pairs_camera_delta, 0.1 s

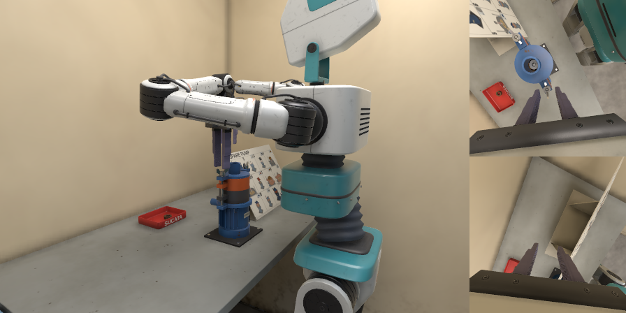R -30 -72 1408, -1 99 16, 96 5 -28, 50. L -43 25 986, 0 99 16, 59 13 -79, 40. Base. Camera 457, 1 -99 -16

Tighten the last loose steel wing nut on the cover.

R: position x=+0 y=+0 z=+0 rotation rx=+0.0 ry=+0.0 rz=-0.1 | L: position x=+5 y=-3 z=-15 rotation rx=+0.0 ry=+0.0 rz=-0.1 grip=-40 | base forward=+0 left=+0 turn_left=+0.0
